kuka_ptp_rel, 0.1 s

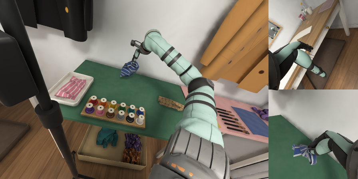R joints 2 91 34 93 93 -93 89, 512 -602 216, 18 10 -98, 58 -81 3, 0, tips 12 30 105, 18 40 105, 5 40 105. L joints 90 63 -55 95 88 -97 90, 666 220 168, 0 0 -100, -99 -16 0, 81, tips 13 10 103, 18 -89 104, 3 -89 105. Torso joints 111. Base. Head -55 30. Camera 213 -75 498, 31 -71 -63, -78 -57 26

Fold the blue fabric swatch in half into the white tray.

R: PTP_REL {A1 0.62, A2 0.99, A3 -1.11, A4 -2.18, A5 0.06, A6 1.67, A7 -1.70}
L: PTP_REL {A1 0.32, A2 -0.04, A3 0.05, A4 -0.16, A5 0.23, A6 -0.24, A7 -0.03}
SET_torso({t1 -1.5})
